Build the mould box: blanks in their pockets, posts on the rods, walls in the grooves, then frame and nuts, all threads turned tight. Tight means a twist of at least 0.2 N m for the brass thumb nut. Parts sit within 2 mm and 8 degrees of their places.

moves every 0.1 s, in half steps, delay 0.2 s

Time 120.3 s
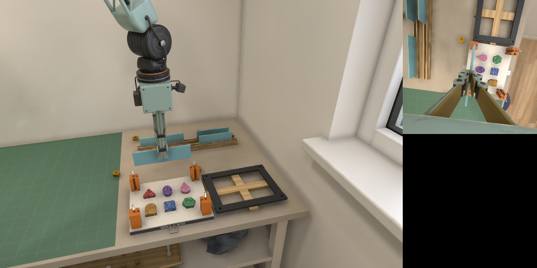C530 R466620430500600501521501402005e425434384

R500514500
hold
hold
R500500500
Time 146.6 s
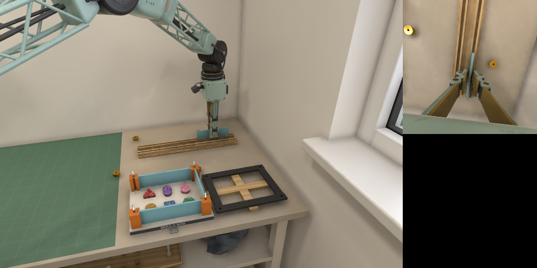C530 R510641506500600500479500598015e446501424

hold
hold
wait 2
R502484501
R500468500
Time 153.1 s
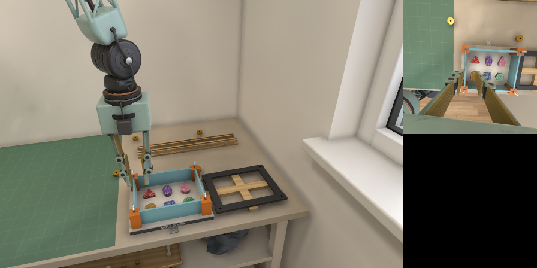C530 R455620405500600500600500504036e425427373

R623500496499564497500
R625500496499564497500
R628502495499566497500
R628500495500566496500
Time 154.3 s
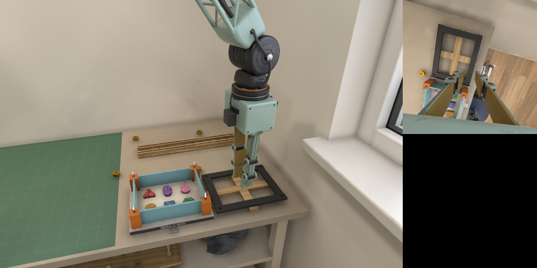C530 R529622402498600500528500404036e462452364

R502568501
R497544501
R497520501
hold
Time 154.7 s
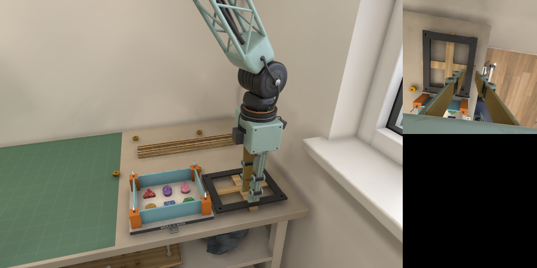C530 R532636402499600500522500403036e468461367

hold
hold
hold
R500510500
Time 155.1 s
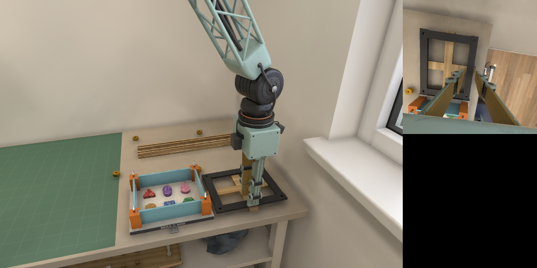C530 R532638402500600500523500403036e468461367

R500520500
R500524500
R500520500
R500512500
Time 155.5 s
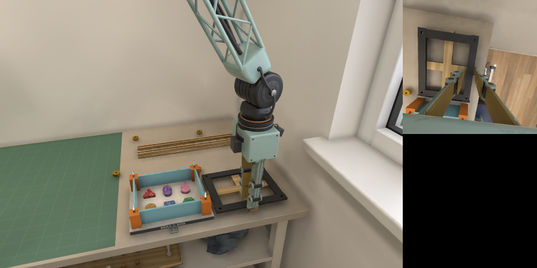C530 R532641402500600500523500403036e469463368

hold
hold
R499500502500500500464
hold
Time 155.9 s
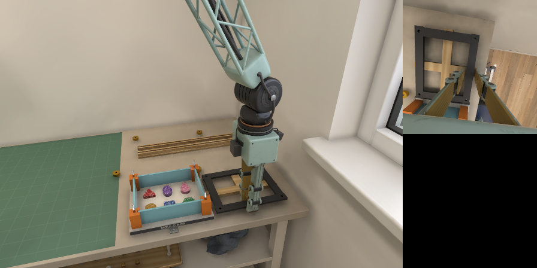C530 R532643402500600500523500403036e470464368

R500500500
hold
hold
hold
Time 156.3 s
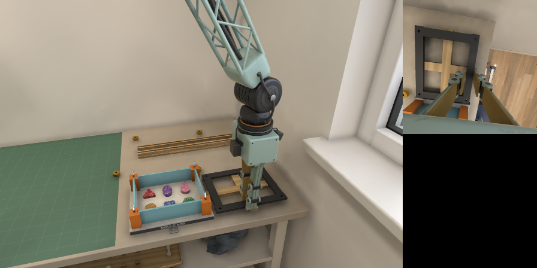C530 R532643402500600500523500403023e470464368

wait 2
R500486500
R500468500
R500438500
R498414499
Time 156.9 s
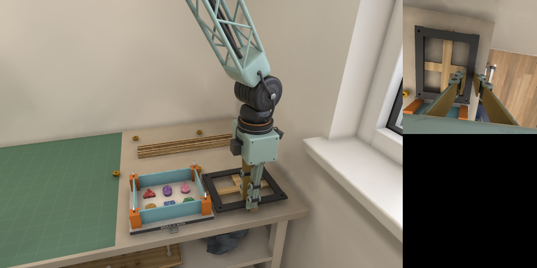C530 R532640402500600500523500403023e468462368

R482402497
R458408491501500503500
R426436484
R400464480
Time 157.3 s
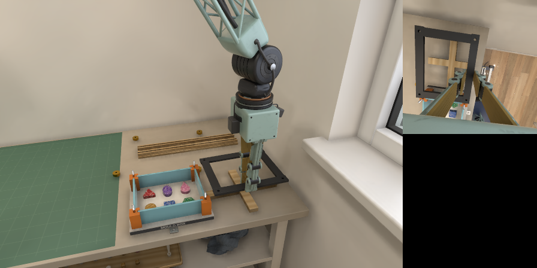C530 R528621401501600500523500403023e459448363

R386486478499502502500
R379492477
R378494475
R380494475
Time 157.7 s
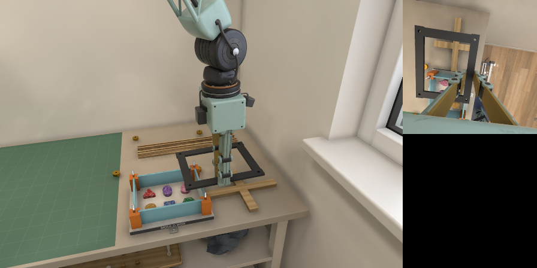C530 R504616397503600501521500402023e445434361

R388496477500502506500
R402500480
R430512486
R458524491
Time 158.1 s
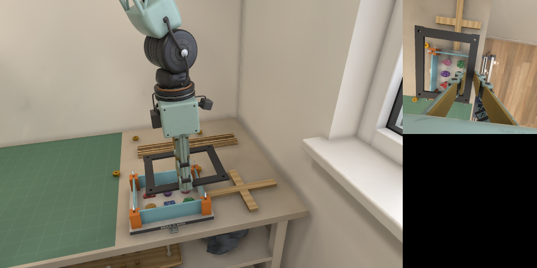C530 R480615392502600501521500402023e433426360

R482532497
R496530500
R500518500
hold
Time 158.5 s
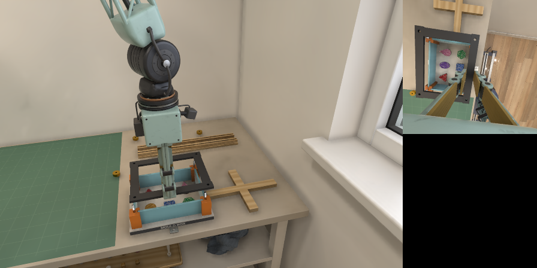C530 R474621391500600500521500402023e435429363

hold
hold
R492502499
R486504498
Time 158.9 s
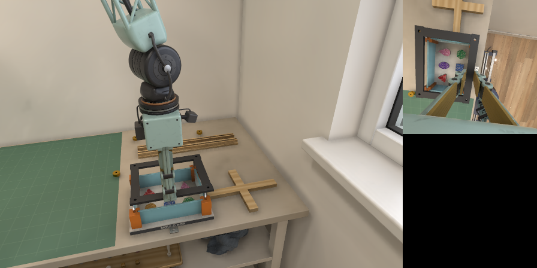C530 R474622391500600500521500402023e436429363

R488510497
R496516498
R500524500
R500530500
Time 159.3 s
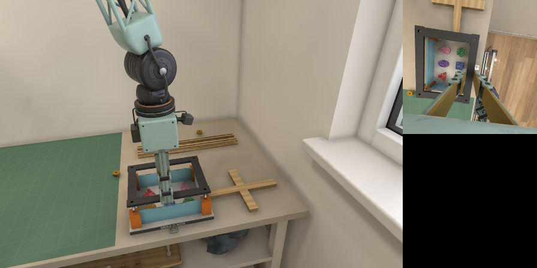C530 R472624390500600500521500402023e436430364

R500528500
R500520500
R500508500
hold
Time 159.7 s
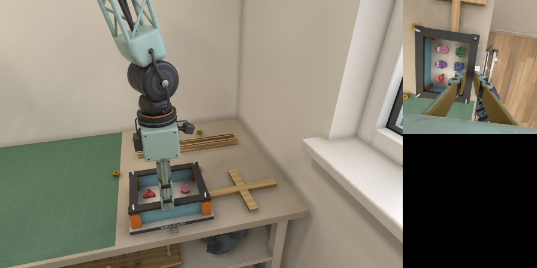C530 R472630390500600500521500402023e440434367

hold
hold
R500500500500500500510
R500500500500500500509
hold
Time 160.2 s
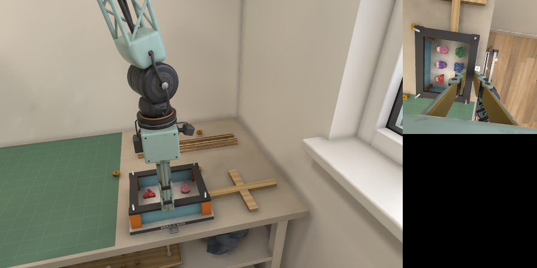C530 R472630390500600500521500402023e440434367

hold
hold
hold
R500486500
R501470503500498500500
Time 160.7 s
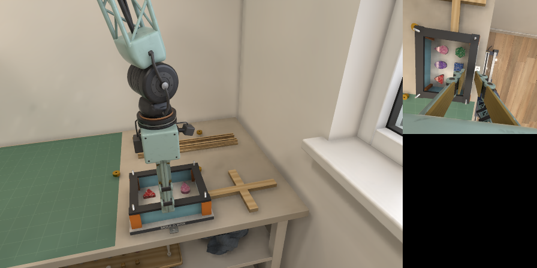C530 R472630390500600500521500402032e440434367

R502450510500490500500
R508444523500480500506
R513460540500462500500
R521486559499444502500
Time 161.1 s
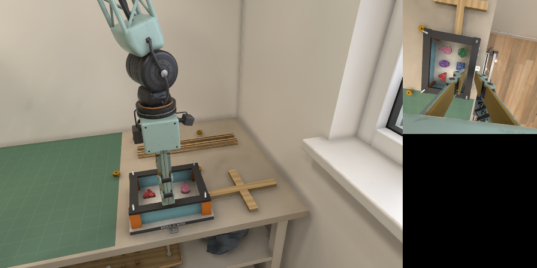C530 R473621392500600500528500404033e434428364

R526502572499434502500
R526504576500428500500
R528504579503426499500
R528506579503426499500
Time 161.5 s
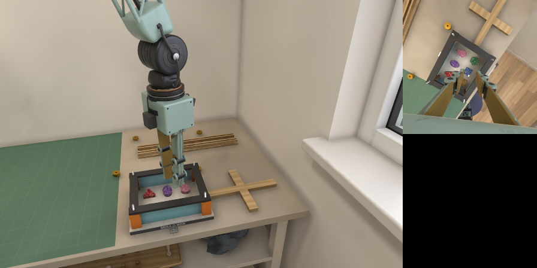C530 R478619407499600499569500428038e434431371

R528506577503426499500
R526504578503428499500
R528506579503428499500
R528506579504426500500
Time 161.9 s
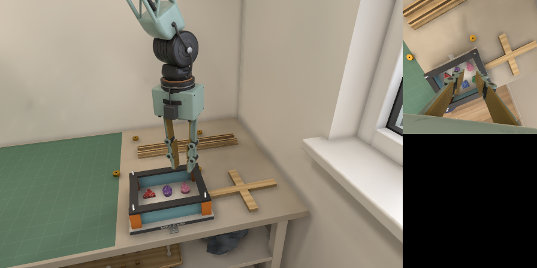C530 R484620424499600499597500476038e435438380

R528504579504426500500
R526508576505428498500
R524522571503436497500
R521540559503446497500
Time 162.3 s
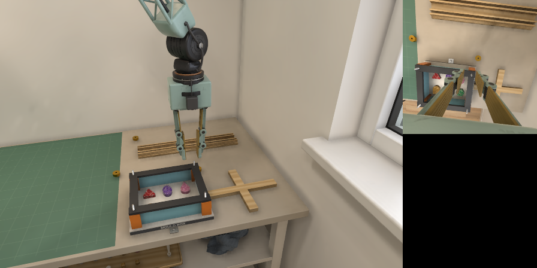C530 R490621441499600499595501532038e437446388

R516564539503462499500
R509578521505478498500
R502570510505492498500
R497544501
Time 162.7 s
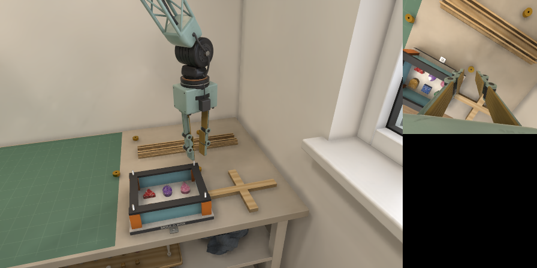C530 R494633450499600499581502559038e442458397

R498518499
hold
R501500498
hold
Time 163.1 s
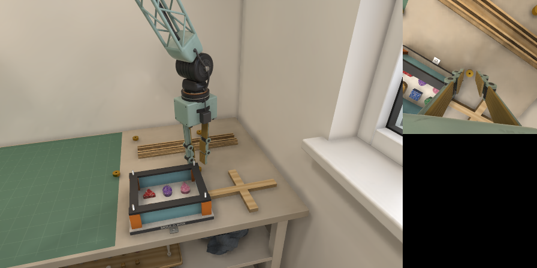C530 R493639451500600500581500559038e444461399

hold
hold
R500512500
R501522498
R501528498
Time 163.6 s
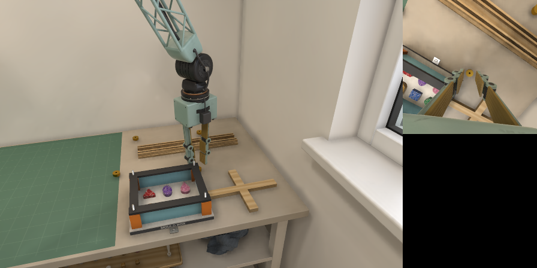C530 R494639451500600501581500559038e444462399

R501524498
R500514500
hold
hold
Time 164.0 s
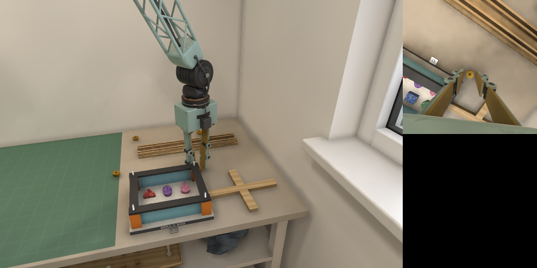C530 R494645450500600500581500559038e446465400

R500500500500500500462
hold
hold
hold
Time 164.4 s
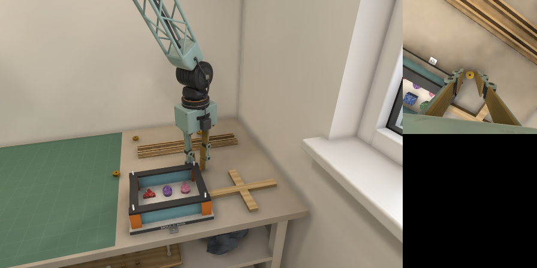C530 R494645450500600500581500559038e446465400

hold
hold
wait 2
R500486500
R500468500
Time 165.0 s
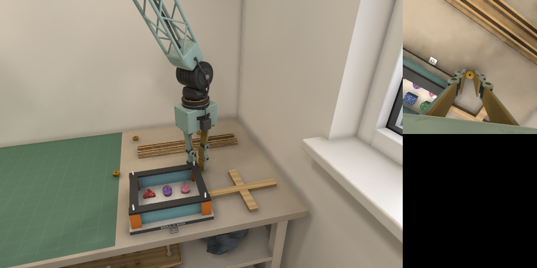C530 R494645450500600500581500559025e446465400

R499438497498494499500
R500416496498486499500
R497410488499468502500
R496422483499450502500
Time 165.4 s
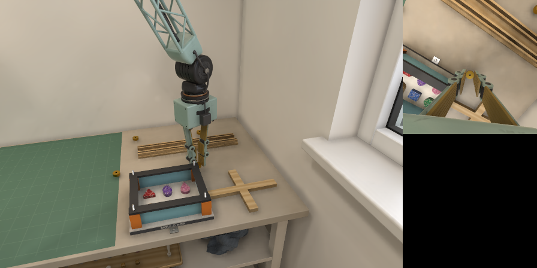C530 R494636450501600500579499562025e441456396

R496450479499438502500
R496470474497430501500
R496486472497428501500
R496486474499428502500
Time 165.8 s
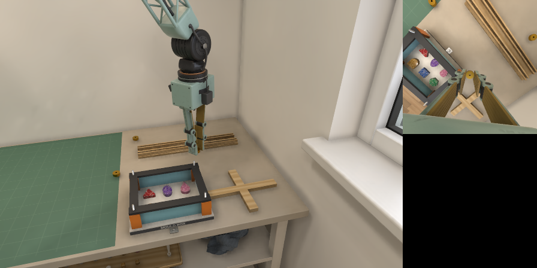C530 R493621446500600501549499587025e437447390

R496486474500428500500
R496486474500428500500
R495486476497430501500
R497486477497436501500
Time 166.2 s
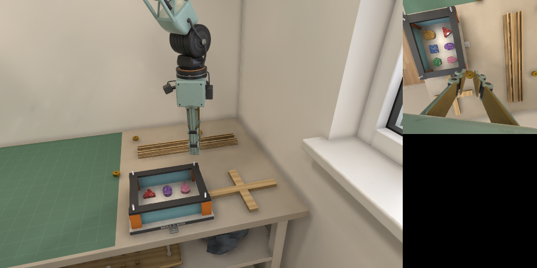C530 R492618440500600501495499600025e437443386

R495496481497448501500
R497506486500462500500
R499518493500480500500
R500524496500492500500
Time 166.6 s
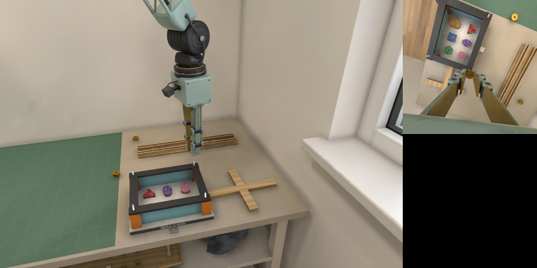C530 R491616436500600500453500588025e436441383

R500520500
hold
hold
hold
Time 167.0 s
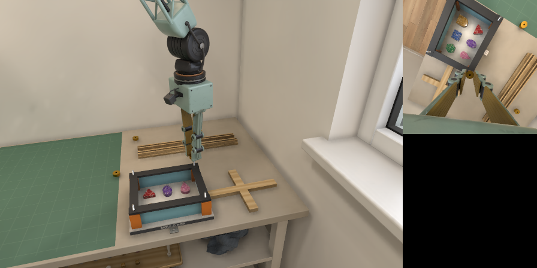C530 R491621435500600500447500585025e438443385

hold
R502506501
R502514501
R502520501
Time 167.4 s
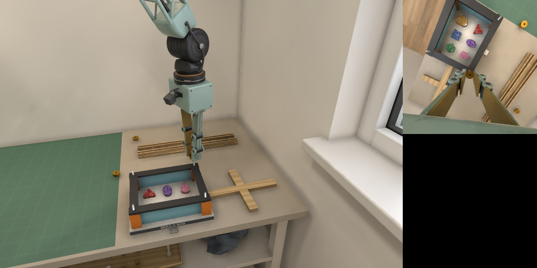C530 R491621435500600500447500585025e438443385

R500518500
R500516500
R500516500
hold
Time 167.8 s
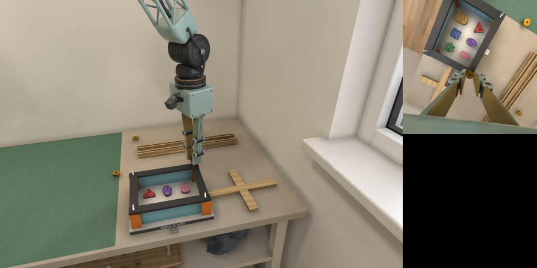C530 R491625435500600500447500585025e439446386

R500502500
hold
hold
R500500500500510500500
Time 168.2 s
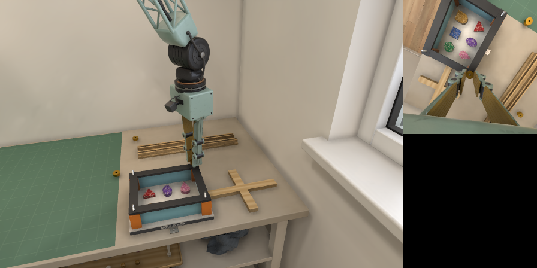C530 R491626435500600500447500585024e440446387

R500500500500526500500
R500500500500550500500
R500500500500570500500
R500500500500580500500
